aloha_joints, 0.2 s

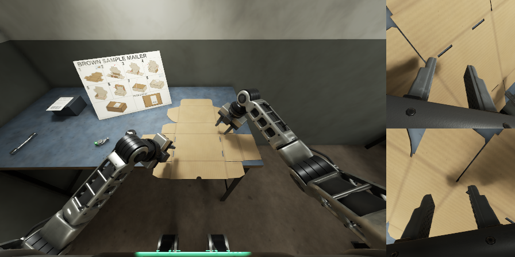R joints 40 19 -31 77 45 -90 71, 535 -140 48, 14 28 -95, -68 -67 -29, 47. L joints 6 24 -31 126 19 -84 92, 394 99 62, 47 -27 -84, 62 -58 53, 39. Torso joints 448. Base. Head 0 49. Camera 118 0 518, 66 0 -75, 0 -100 0
[0.110, 0.414, -0.548, 2.192, 0.328, -1.466, 1.599, 0.35, 0.690, 0.325, -0.546, 1.348, 0.785, -1.567, 1.242, 0.42, 0.448, 0.000, 0.000, 0.000, -0.001, 0.849]

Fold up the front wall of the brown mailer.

[0.009, 0.364, -0.531, 2.257, 0.279, -1.452, 1.712, 0.41, 0.695, 0.280, -0.498, 1.287, 0.824, -1.584, 1.326, 0.48, 0.448, 0.000, 0.000, 0.000, 0.001, 0.849]
